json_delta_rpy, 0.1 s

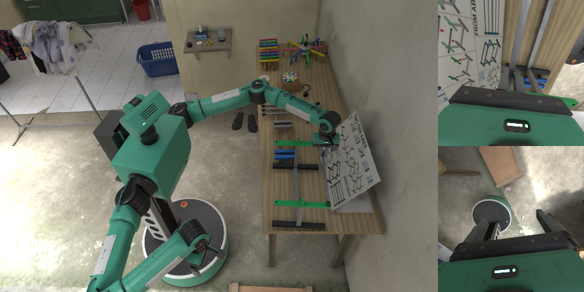R 405 -360 255, 0 0 -100, 0 -100 0, 110. L 764 261 223, 0 0 -100, -98 -20 0, 11. Base. Camera 706 -694 1340, -29 60 -75, 94 31 -11

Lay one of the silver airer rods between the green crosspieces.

{"left": {"position": {"x": 0.0, "y": 0.8, "z": -1.1}, "grip": 0.25}}
